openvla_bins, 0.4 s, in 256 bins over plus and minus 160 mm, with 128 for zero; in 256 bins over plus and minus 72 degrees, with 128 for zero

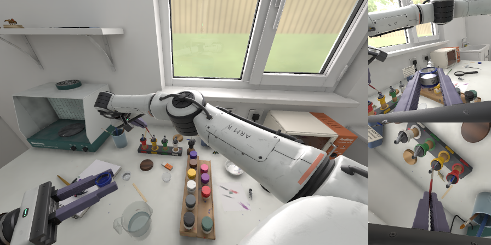R -205 12 692, 19 29 94, -88 48 3, 5. L -197 154 362, 82 -32 48, 57 46 -68, 36. Base. Head -35 34. Camera 582, 0 -83 -56

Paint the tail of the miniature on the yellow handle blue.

127 130 128 128 128 128 0 128 128 128 128 128 128 0 128 128 128 128 128
